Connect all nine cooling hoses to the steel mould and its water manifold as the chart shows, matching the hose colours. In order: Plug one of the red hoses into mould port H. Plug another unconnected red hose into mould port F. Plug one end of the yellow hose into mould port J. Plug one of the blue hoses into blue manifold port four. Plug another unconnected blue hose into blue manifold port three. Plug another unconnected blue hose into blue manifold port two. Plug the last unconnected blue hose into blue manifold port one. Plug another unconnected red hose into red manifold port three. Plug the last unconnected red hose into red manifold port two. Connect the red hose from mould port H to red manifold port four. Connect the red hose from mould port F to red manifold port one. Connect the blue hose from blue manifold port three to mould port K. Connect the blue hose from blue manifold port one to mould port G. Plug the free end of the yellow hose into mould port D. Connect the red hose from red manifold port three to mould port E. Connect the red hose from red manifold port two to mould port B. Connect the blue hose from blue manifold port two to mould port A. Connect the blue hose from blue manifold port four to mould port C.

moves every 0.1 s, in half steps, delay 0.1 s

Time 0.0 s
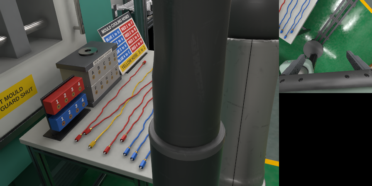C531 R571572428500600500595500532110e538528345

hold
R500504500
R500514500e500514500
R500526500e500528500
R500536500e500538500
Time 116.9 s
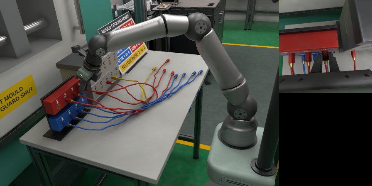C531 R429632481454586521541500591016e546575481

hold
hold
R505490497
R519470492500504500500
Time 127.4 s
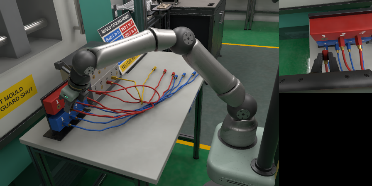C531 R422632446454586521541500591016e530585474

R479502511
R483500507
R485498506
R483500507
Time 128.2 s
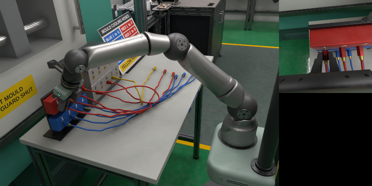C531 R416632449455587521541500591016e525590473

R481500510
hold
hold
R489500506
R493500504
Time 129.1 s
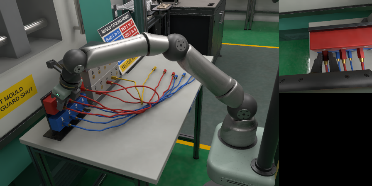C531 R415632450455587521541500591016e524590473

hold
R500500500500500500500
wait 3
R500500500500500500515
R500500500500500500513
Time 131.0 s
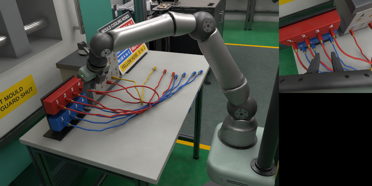C531 R442623465461586533565500576029e550572476

R588500571501530497500
R587500569502528499500
R587500569500528500500
R589500568499528498500
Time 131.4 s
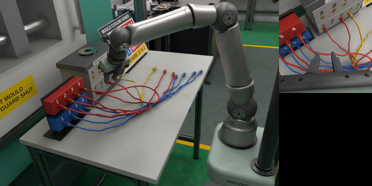C531 R462623481470586541580500560029e568565473

R588500571499528498500
R588502571499530498500
R587500569499530498500
R587500569502528499500
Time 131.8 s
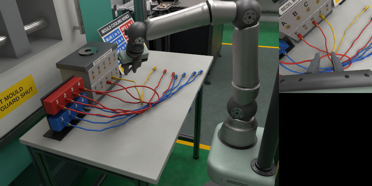C531 R479623495478586545590501543029e583562466

R590500570502528499500
R587500569499528498500
R587502569499528498500
R587502569500528500500
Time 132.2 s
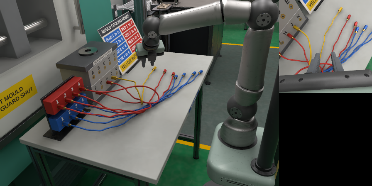C531 R501623512490587549598500520029e593562458

R587500569502530499500
R587500569502530499500
R587502569500528500500
R587504569500528500500
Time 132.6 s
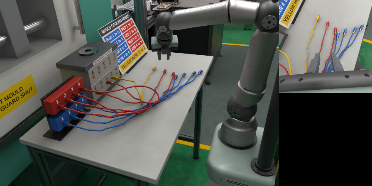C531 R520624527501586550600500498029e598563454

R586512567499528498500
R585524566501528497500
R579540562502528499500
R570558555500528500500
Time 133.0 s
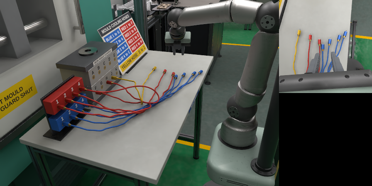C531 R540627542512587548597500477029e599563453

R562572548500528500500
R552582542500528500500
R542578532500524500500
R530560522502518499500
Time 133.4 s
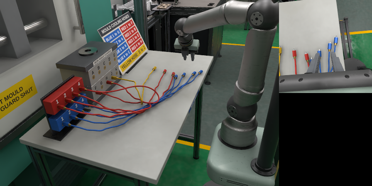C531 R554642553522587545590500456029e594562459

R519538515502512499500
R508518507
hold
hold
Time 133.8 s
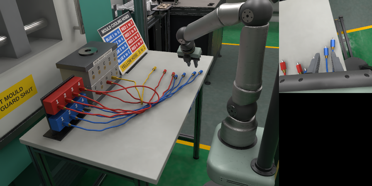C531 R559651557526587543585500448029e591562465

hold
R506522511500504500497
R509544520500506500496
R507548517500504500500
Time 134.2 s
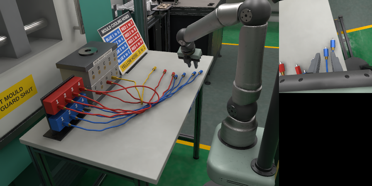C531 R559653558527586542585500447026e590562467

R503540505500504500500
R501536502
R498530501
R500518500
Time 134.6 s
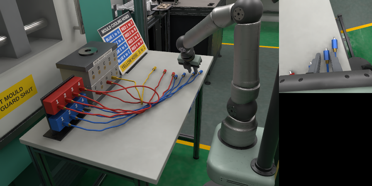C531 R560664560528587541583500444025e587562474

R500506500
hold
R500500500500500500475
hold
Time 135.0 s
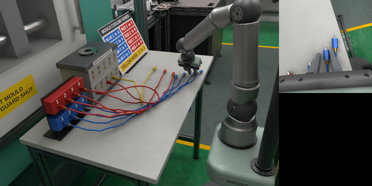C531 R560665560528587541583500444025e586563475

hold
hold
R499496498500498500500
R495478498500494500500
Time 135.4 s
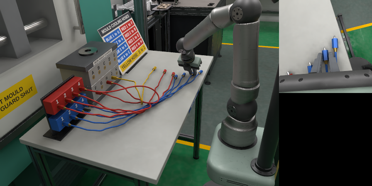C531 R560665560528587541583500444016e586563475

R490454498500490500500
R486436499500480500500
R481428499500468500500
R473426496500464500500
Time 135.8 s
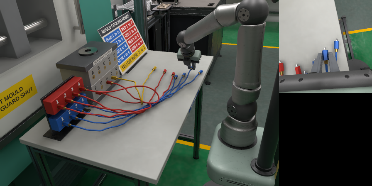C531 R558656560524587544588500452016e589562469

R466428496500464500500
R452440492500462500500
R437456488500462500500
R426472485500464500500
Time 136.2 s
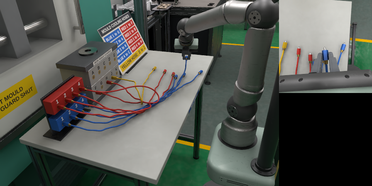C531 R548640558509586549598500482016e594562460

R423486484500464500500
R421494483500462500500
R420498482498462501500
R420496482499464503500
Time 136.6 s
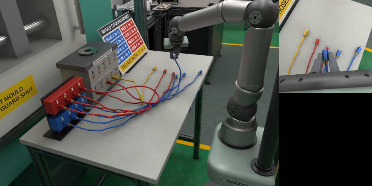C531 R531637555495587550599499511016e594562461

R420498482501464502500
R418498483500462500500
R419498484500462500500
R421500483498462501500
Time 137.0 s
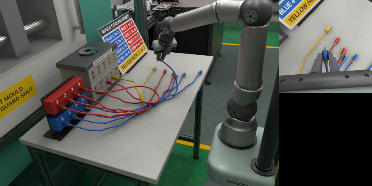C531 R513636551481587546592499538016e591562465

R421500483498464501500
R419500484501464502500
R419504484501462502500
R420506486500462500500
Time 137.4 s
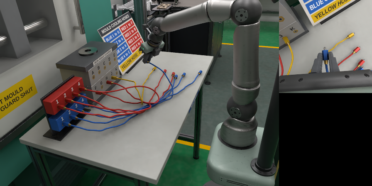C531 R495636547469587539578500563016e585562471

R419508489500464500500
R423518491500464500500
R430530497499464503500e463512549
R443544503499466503500
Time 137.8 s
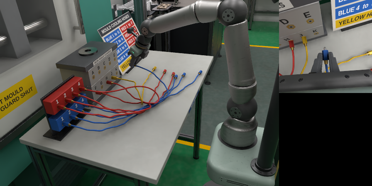C531 R478640545460587529557499582016e576564479

R457552509500470500500
R471550509500482500500
R480540509
R488522504
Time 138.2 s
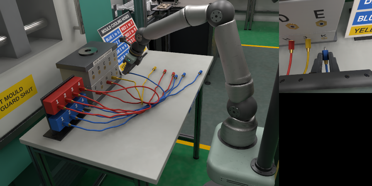C531 R470649547455587521542500591016e569568490

R496508502500500500500
hold
hold
R488500504
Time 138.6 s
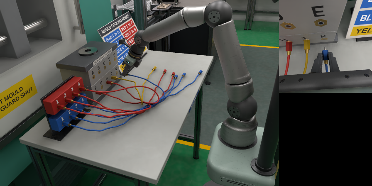C531 R468652547454587521541500591016e567569492

R480498509
R479500511
R484500509
R486500508
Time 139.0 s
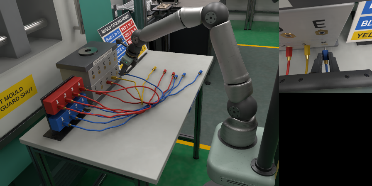C531 R464652549455587521541500591016e565570494

R486500508
R485500506
R483500507
R481500508
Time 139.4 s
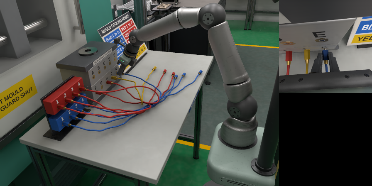C531 R462652550455587520542500591016e562571495

R480500509
R481500508
hold
hold
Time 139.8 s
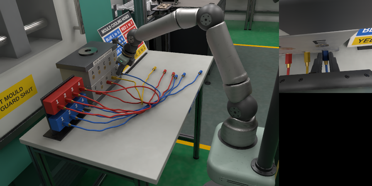C531 R461652551456588520542500591016e561572496

R490498503
R495498503
R498498501
R500498500
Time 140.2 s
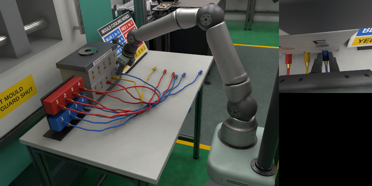C531 R461652551456587520541500591016e561572496

R502498499
R504498498
hold
hold
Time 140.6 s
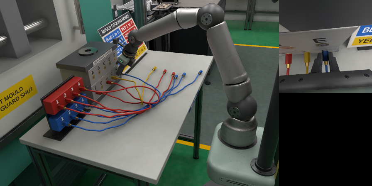C531 R461652551455587521541500591016e561572496

hold
R500500500
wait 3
R500500500500500500515
R500500500500500500513
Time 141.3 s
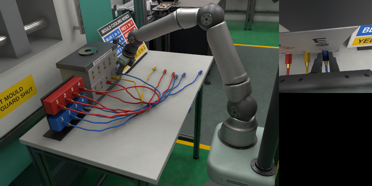C531 R461652551455587521541500591016e561572496

hold
hold
R505492497
R517474493500504500500
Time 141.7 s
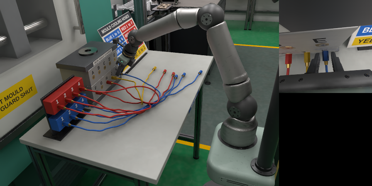C531 R460652551455587521541500591029e561572496

R527456490500512500500
R536450490500522500500
R545452494500532500500
R551458498500536500500
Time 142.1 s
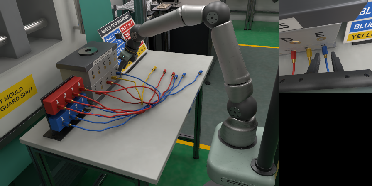C531 R466644549457587525550500587029e566568490

R557468501500536500500
R565480503500536500500
R567488503499536498500
R567494503499536498500
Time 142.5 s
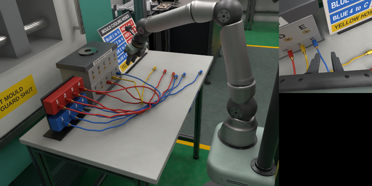C531 R479637549464586536572500570029e574565481

R569496502500538500500
R570498503500538500500
R570500503499536498500
R569502502499536498500
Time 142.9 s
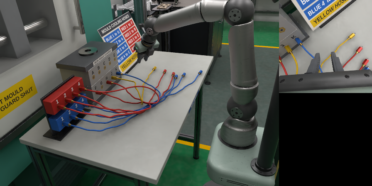C531 R492636549474586543587501550029e581563474

R569504502502536499500
R568510504502536499500
R567514503499536498500
R566518501499536498500
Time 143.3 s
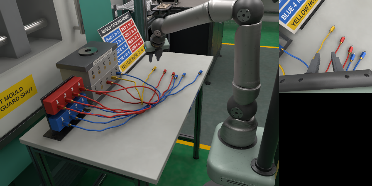C531 R509637550489586549598500521029e586562470

R564524502500536500500
R560532502500536500500
R556538502500536500500
R553540501500536500500
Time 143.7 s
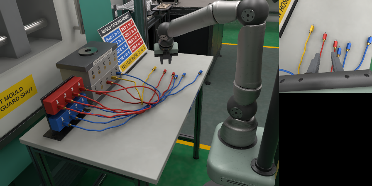C531 R524642550503587550600500493029e589562468

R546538500499532498500
R534530500499524498500
R521520500500516500500
R511510499
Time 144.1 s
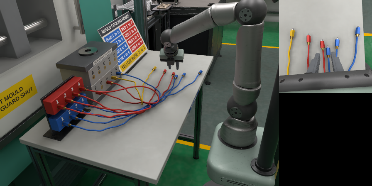C531 R533650551514587548596500472029e588562469

hold
hold
hold
R506508520500500500490
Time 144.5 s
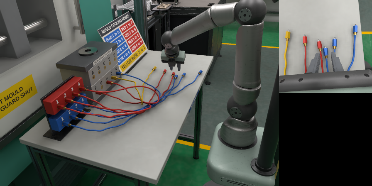C531 R535651550516587547594500467029e587562470

R512518539500498500478
R517528552
R518534554500498500495
R513538541500498500500
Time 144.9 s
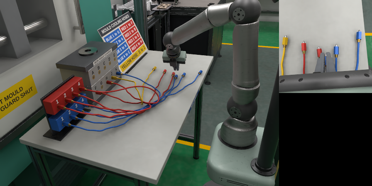C531 R538656559516587547595500468000e585562473

R506536520
R501532506
R501528502500498500512
R501516497
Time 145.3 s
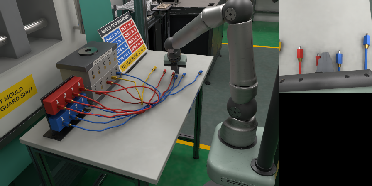C531 R539664564516587547595500469000e580563479

R501506497500500500514
R501500497
R500500496
R496498488
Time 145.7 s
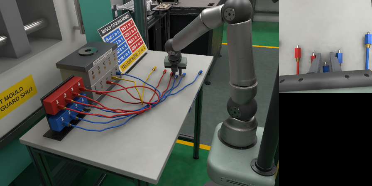C531 R539665563516587547595500469022e580564479

R494500480
R492500477
R494500476
R499500478
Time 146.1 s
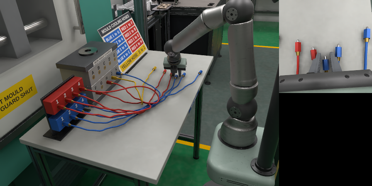C531 R538665559516587547595500469022e581563478

R503500480
R500500479
R497500481
R496500488
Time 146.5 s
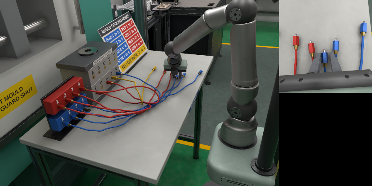C531 R538665554516587547595500469022e582563475

hold
hold
hold
R500500500500500500478
hold
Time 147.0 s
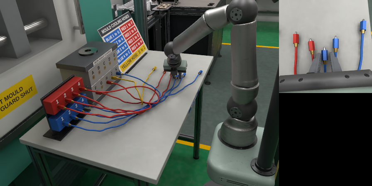C531 R537665553516587547595500469022e583563475

hold
hold
R497486499500498500500
R492464498500494500500
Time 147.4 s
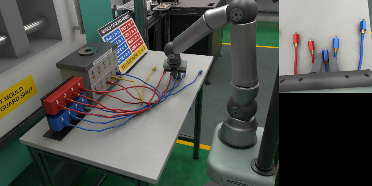C531 R537665553516587547595500469016e583563475

R487438493500484500500
R482420492500474500500
R472412486500466500500
R459418479500462500500
